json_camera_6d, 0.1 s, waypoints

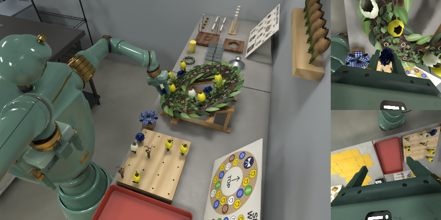R -267 148 594, 1 67 75, 35 -70 62, 110. L -2 -92 1170, 38 72 58, 86 -4 -52, 34. Base. Camera 971, -1 -67 -75
{"right": {"position": [-0.267, 0.148, 0.594], "rotation": [-0.938, -0.251, 0.239, 0.346, -0.702, 0.623], "gripper": 0.110}, "left": {"position": [-0.002, -0.092, 1.170], "rotation": [0.347, -0.690, 0.635, 0.855, -0.045, -0.516], "gripper": 0.034}, "base": [0.000, 0.000, 0.000]}

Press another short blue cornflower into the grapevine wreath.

{"right": {"position": [-0.266, 0.149, 0.594], "rotation": [-0.938, -0.251, 0.239, 0.346, -0.702, 0.623], "gripper": 0.110}, "left": {"position": [0.003, -0.085, 1.176], "rotation": [0.347, -0.690, 0.635, 0.855, -0.045, -0.516], "gripper": 0.032}, "base": [0.000, 0.000, -0.001]}
